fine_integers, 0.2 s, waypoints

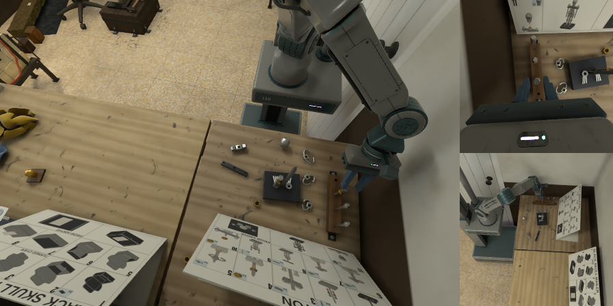R 531 205 949, 39 0 -92, 0 -100 0, 28. Base. Camera 760 -78 1526, -40 -11 -91, -21 98 -2
53050,20537,94892,-30777,44,-6178,2756,0,0,0

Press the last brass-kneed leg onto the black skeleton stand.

53040,20535,94536,-30775,19,-6173,2756,-6,0,2
